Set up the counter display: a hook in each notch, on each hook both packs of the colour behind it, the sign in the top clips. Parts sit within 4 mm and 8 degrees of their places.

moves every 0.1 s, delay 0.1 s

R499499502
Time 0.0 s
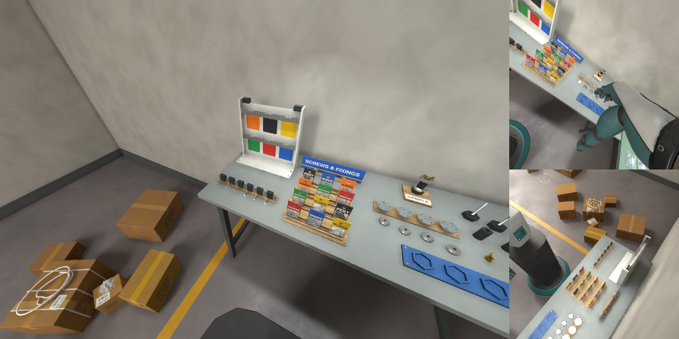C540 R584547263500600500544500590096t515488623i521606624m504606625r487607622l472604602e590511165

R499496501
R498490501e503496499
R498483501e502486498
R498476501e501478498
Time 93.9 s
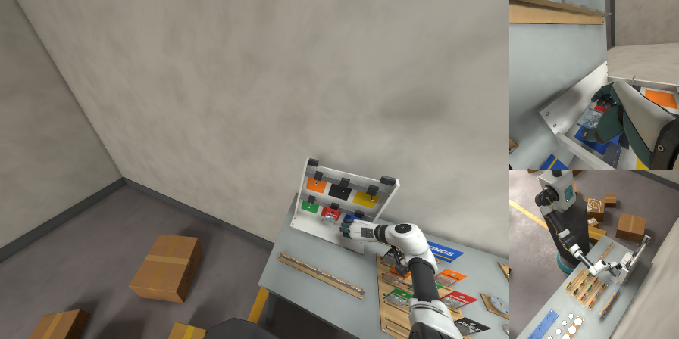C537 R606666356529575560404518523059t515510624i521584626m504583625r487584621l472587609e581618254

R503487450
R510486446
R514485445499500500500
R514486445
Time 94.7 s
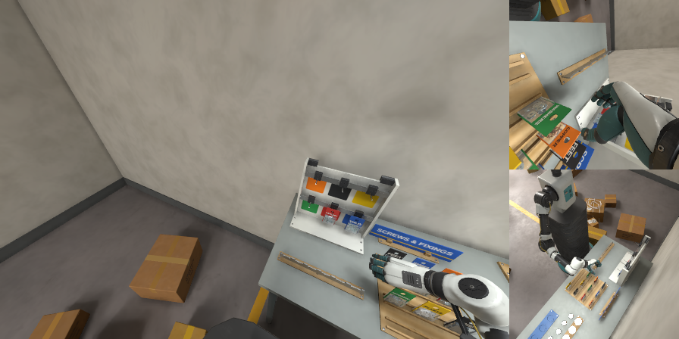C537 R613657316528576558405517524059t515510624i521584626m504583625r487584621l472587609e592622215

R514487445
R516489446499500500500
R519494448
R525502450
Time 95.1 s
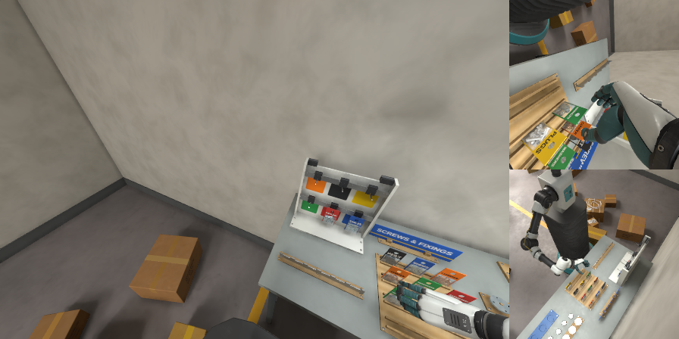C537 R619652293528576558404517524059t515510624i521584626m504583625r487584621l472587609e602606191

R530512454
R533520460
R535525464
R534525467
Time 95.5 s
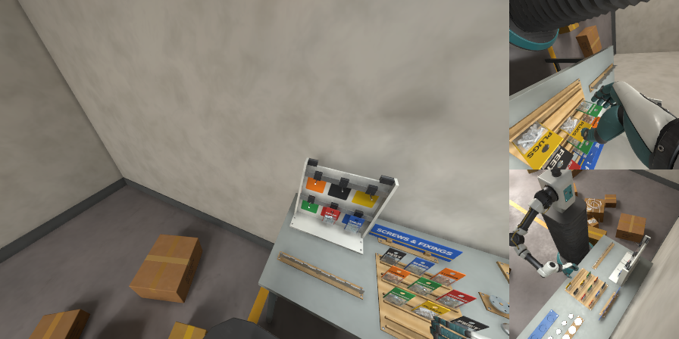C537 R631656274528577558404517524059t515510624i521584626m504583625r487584621l472587609e608588179

R530523471
R523518478
R516513484
R509508491
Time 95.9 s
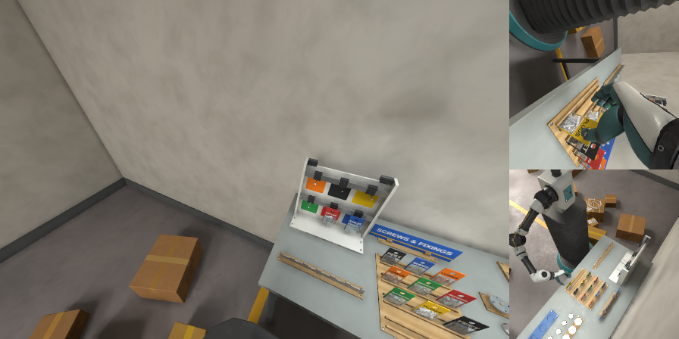C537 R644667261528576558404517524059t515510624i521584626m504583625r487584621l472587609e604594180

R503503496
hold
R500498500
hold
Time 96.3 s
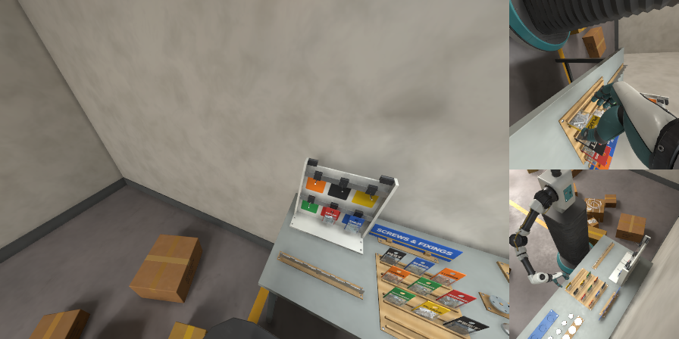C537 R646668259528576558404517524059t515510624i521584626m504583625r487584621l472587609e604595181

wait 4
R499498502
hold
hold
hold
R502506506
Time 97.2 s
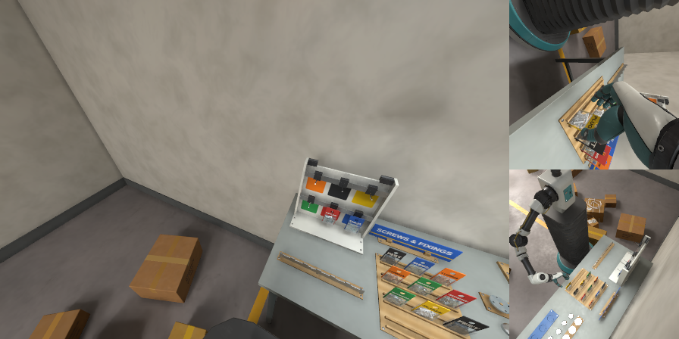C537 R646668260528576558404517524059t515510624i521584626m504583625r487584621l472587609e604596181

R505515512
R506521517
R507521518
R505516515499499500500
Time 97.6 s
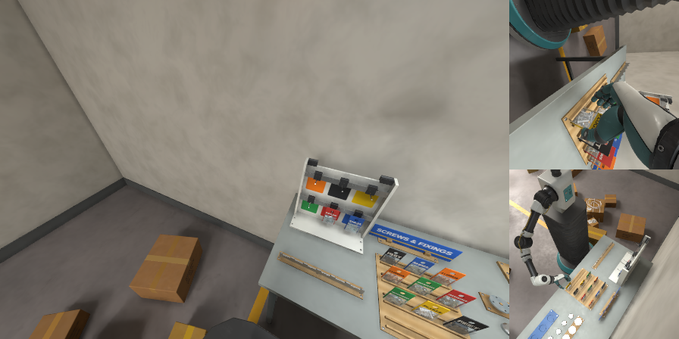C537 R649675264528576558404517524059t515510624i521584626m504583625r487584621l472587609e602606192

R503510510t500507500i500495500m500494500r500494500l500494500
Rt500503500i500500499m500499500r500495500
R499499501t500507500i500498500m500498500r500495500l500495500
Ri500495500m500495500r500495500l500495500
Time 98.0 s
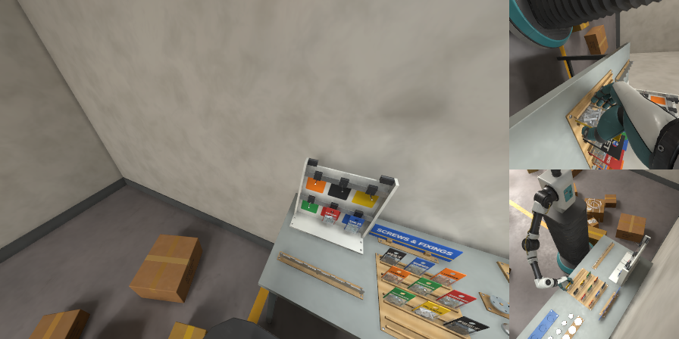C537 R650679267527577558404517523053t515514624i521582625m504581625r487579621l472581609e602609197

Ri500495500m500495500r500495500l500495500
Rt500504500i500495500m500495500r500496500
Rt500499500i500495500m500501500
Rt500504500i500498500m500499500r500498500l500498500
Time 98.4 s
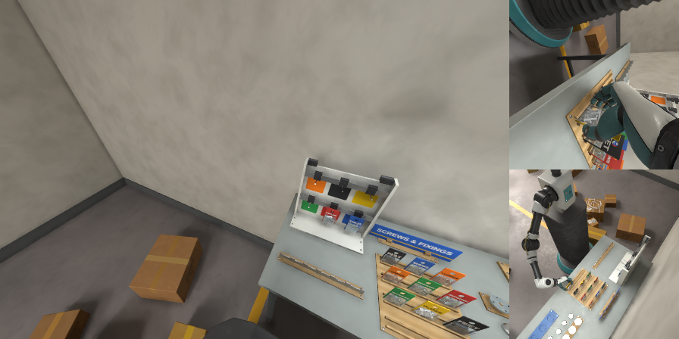C537 R650679268528577558404517523046t515516624i521577625m504578626r487575621l472576609e602609197

Rt500508499i500498499m500497499
Rt500512498i500497499m501495499
R499493500
R499484500t500511499i500496500m501493499r500498500l500498500
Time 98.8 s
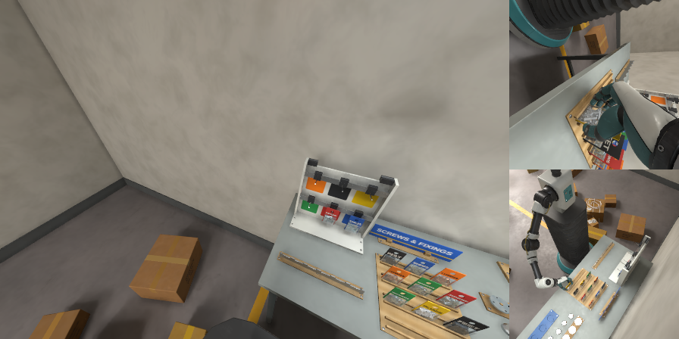C537 R650679268528577558404517523042t516519624i521573625m504578626r487574622l472574609e602609196

R495475506m500492499l500497500
R487469515
R479467524t499510498r501497499
R473467531
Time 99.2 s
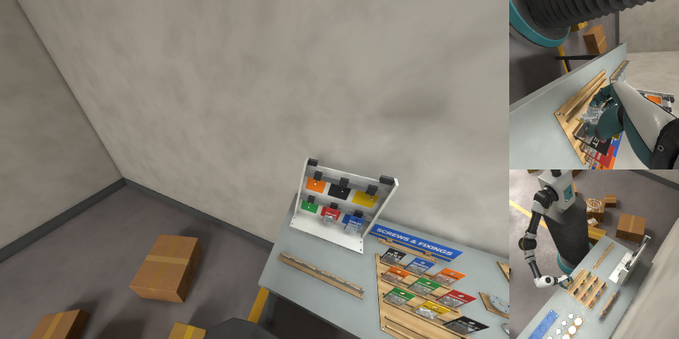C537 R647669271528577558404517523039t517520625i521569625m504579626r487574622l472572609e603604191

R470468537
R469468538t498509498m501492498
R469468539
R470469539
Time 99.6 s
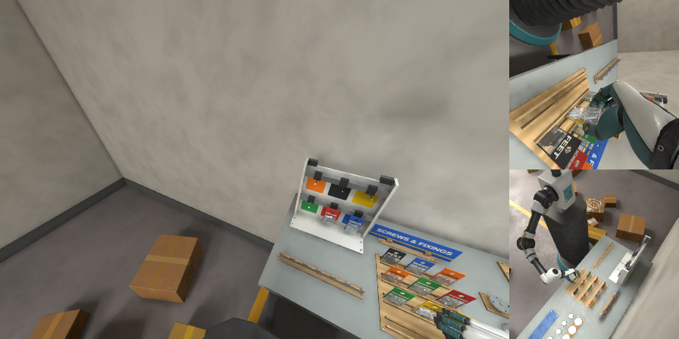C537 R635656286528577557404518523039t516519624i521569625m504578626r488573621l472571609e604604193

R471471541
R473473543
R475475546
R476477548
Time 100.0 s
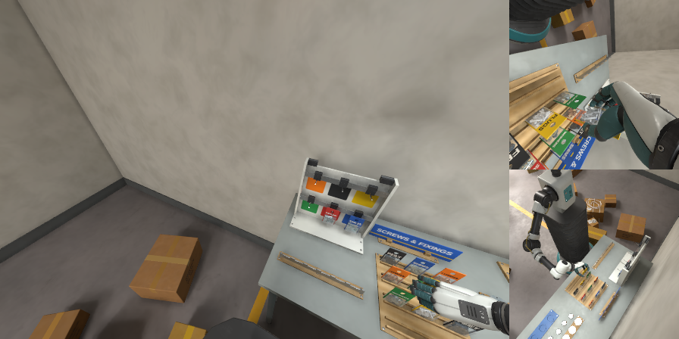C537 R624645303528577558404518523040t516519624i521569625m504578626r488573621l472571609e602611206

R477478549
R478478549
R478479548
R478478548
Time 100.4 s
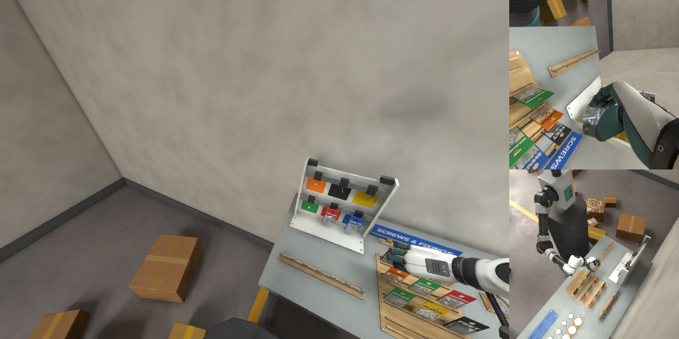C537 R617638320528577558404517523040t516519624i521569625m504578626r488573621l472571609e598616223

R477478549500500501500
R478479548
R480482544
R485486539
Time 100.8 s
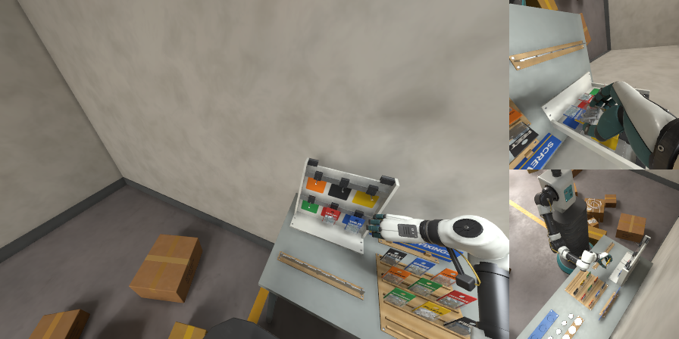C537 R607629343527577557404516523040t516519624i521569625m504578626r488573621l472571609e590614250

R490492532
R494497523
R497499513
R498499505
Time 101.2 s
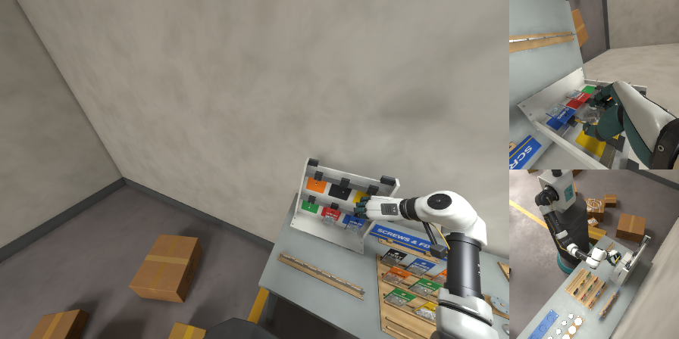C537 R604627355527577557404516523040t516519624i521569625m504578626r488573621l472571609e587611259

hold
hold
hold
R499498500
hold
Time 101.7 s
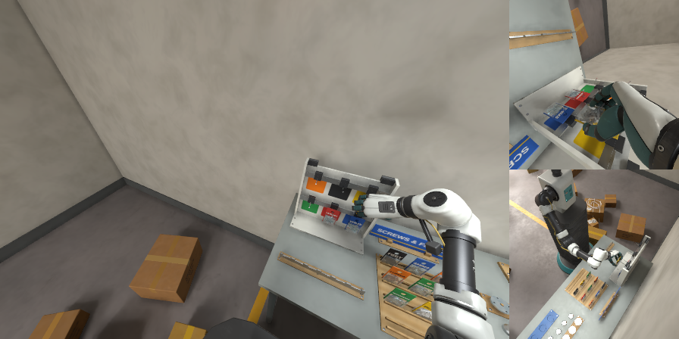C537 R604627356527577557404516523040t516519624i521569625m504578626r488573621l472571609e587611259

R501499502
R504501507499500500500
R505502511
R505503513
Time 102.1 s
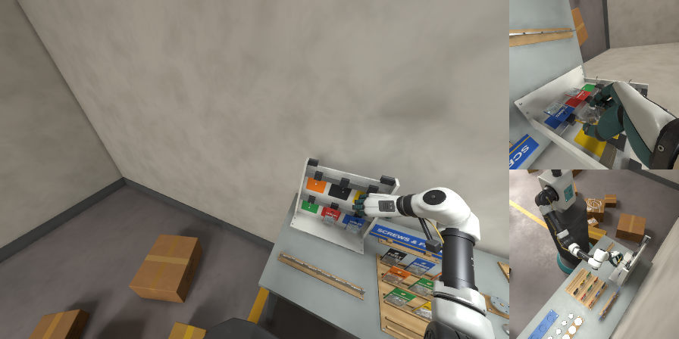C537 R605628358527578557404517523040t516519624i521569625m504578626r488573621l472571609e587609261

R506504514
R508502518
R507502517
R504502511
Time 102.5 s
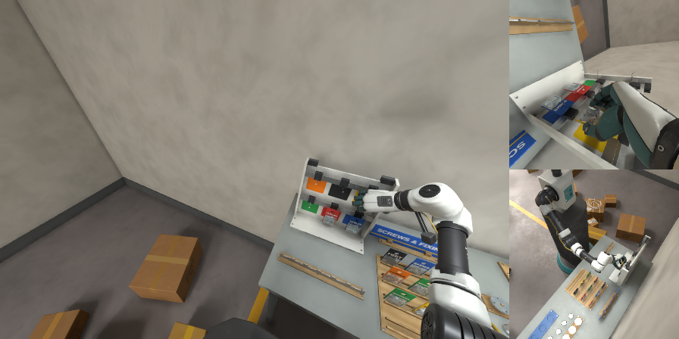C537 R609630365527578557404516523040t516519624i521569625m504578626r488573621l472571609e587604266

R501502503t497510498r500498500
R499500500
hold
hold
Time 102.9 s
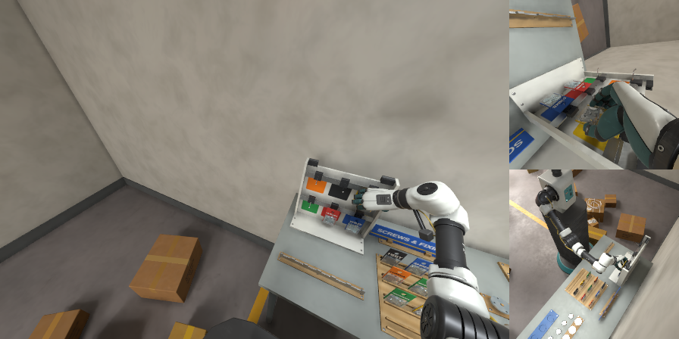C537 R610631366527578557404517523040t515519624i521569625m504578626r488574622l472571609e588601268

Rt500505499m500496499r500499500
R499500500t501500500m500499500r500499500
Rt500498500i500502500m500502500r500502500l500502500
Rt500496500i500505500m500505500r500505500l500505500
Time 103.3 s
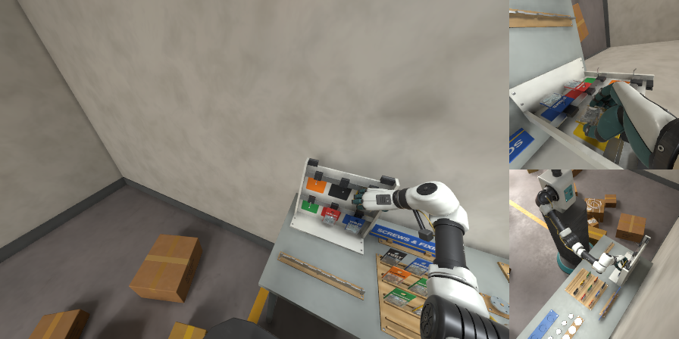C537 R610631367527578557404517523041t515517624i521569625m504578626r488574622l472572609e588601269

R498499499t500494500i500511501m500508500r500509500l501510500
Rm500506499
Ri500507500m500500499r500504500l501507500
Rm500497500l500505500
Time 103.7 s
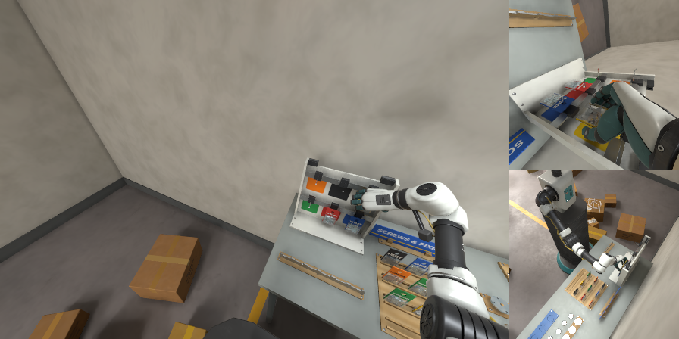C537 R609631366527578557404517523056t515512624i521580626m504585625r488583622l473581609e588601268

hold
R498498498i500501500
hold
hold
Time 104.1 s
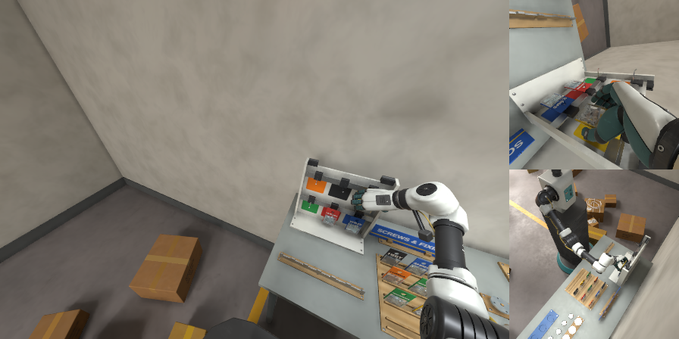C537 R609631366527578557404517523056t515511624i521582625m504582626r487583622l473585609e588602268

hold
R495496491t500499500i500502500m500502499r500502500l500501500
R491495479
R487497463m500501500
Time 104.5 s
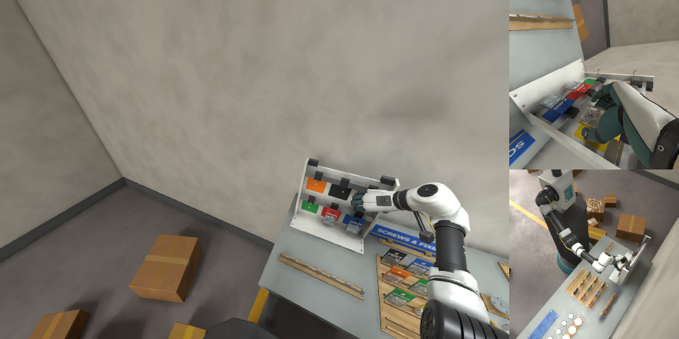C537 R608631362527578557404517523058t515510624i521583625m504584625r487584622l473586609e587605264

R487500452
R493508445501500499500
R501514445
R506519446501500500500
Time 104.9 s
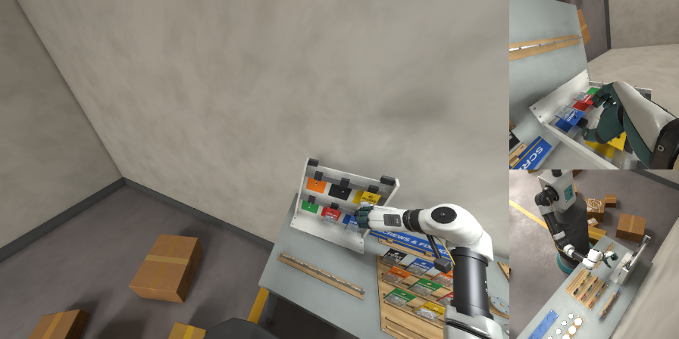C537 R605633344528577558404517523059t515510624i521584625m504584625r487585622l473586609e588615251

R507520447501500500500
R507520448501500499500
R507519447501500499500
R507519447
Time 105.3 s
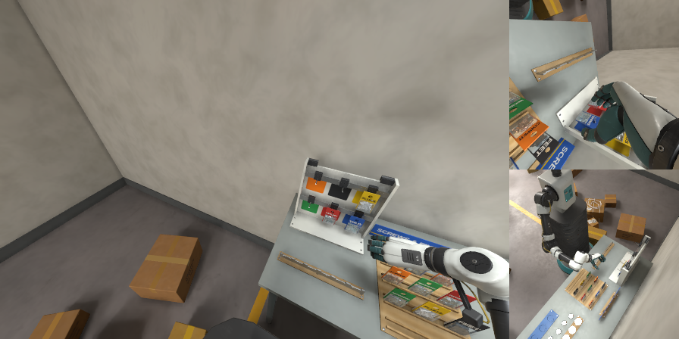C537 R609642320529576559404518524059t515510624i521584625m504584625r487585622l473586609e594620220

R507520447501500499500
R507523449
R506526452501500499500
R505527460
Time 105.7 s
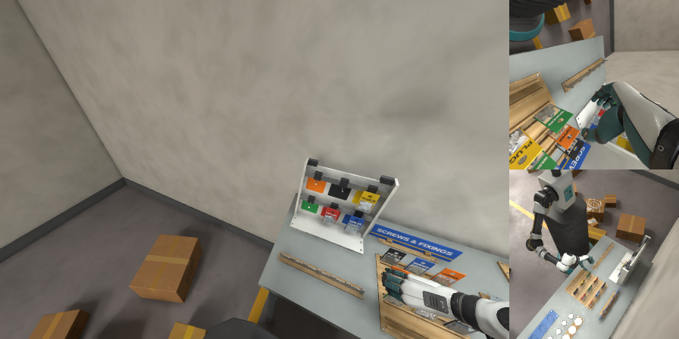C537 R612652299529575560405518524059t515510624i521584625m504584625r487585622l473586609e598612195

R504526470
R503521480
R502515488
R501507494
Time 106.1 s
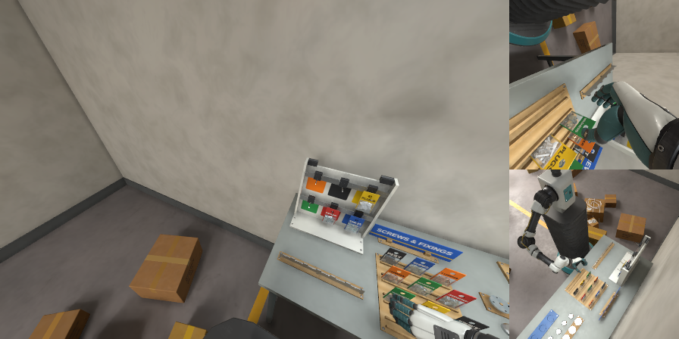C537 R614661289529574560405518524059t515510624i521584625m504584625r487585622l473586609e598608186

hold
hold
R499499501
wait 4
R499500502
hold
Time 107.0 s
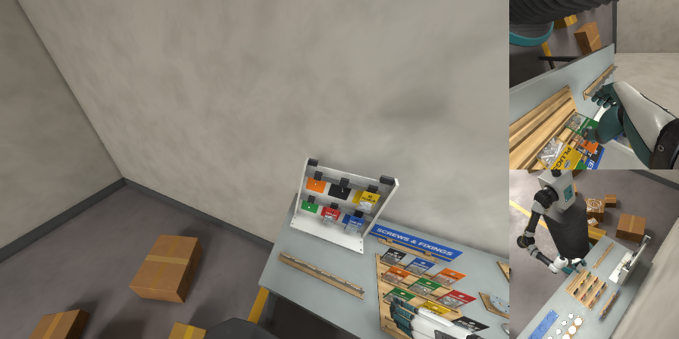C537 R614662289530574560405518524059t515510624i521584625m504584625r487585622l473586609e597608186

hold
hold
R503506506
R506514513
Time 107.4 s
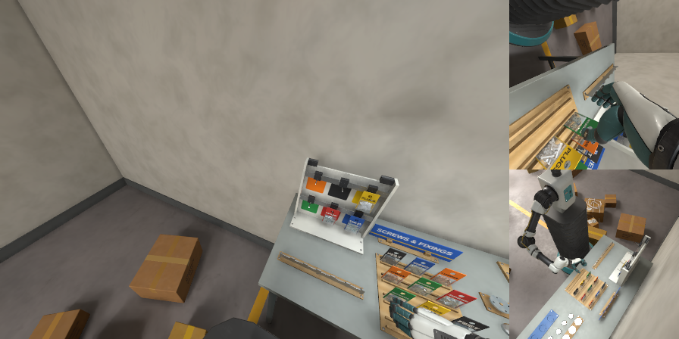C537 R614662289529574560405518524059t515510624i521584625m504584625r487585622l473586609e597609186

R509524521
R511529525
R510529525
R508523520
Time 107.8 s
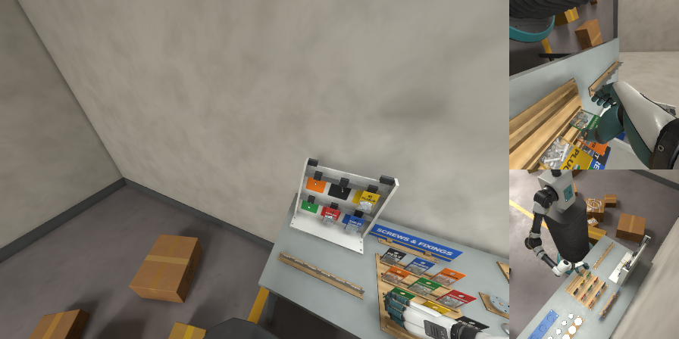C537 R618673298529574560405518524059t515510624i521584625m504584625r487585622l473586609e591621201

R505515513
R503508508t500506500i500494500m500494500r500494500l500495500
Ri500489500m500489500r500489500l500489500
R500499501i500495500m500495500
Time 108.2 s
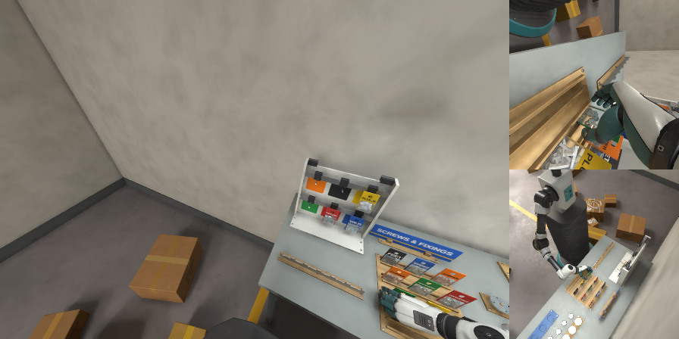C537 R620679303529574560405518524053t515512624i521581625m504580625r487582622l473583610e589623207

Rt500504500i500495500m500495500r500495500l500497500
Rt500503500i500498500m500500499r500497500l500497500
Rt500507499i499496499m500498499
Rt501511499i499494499m500497499r500498500
Rm500496499
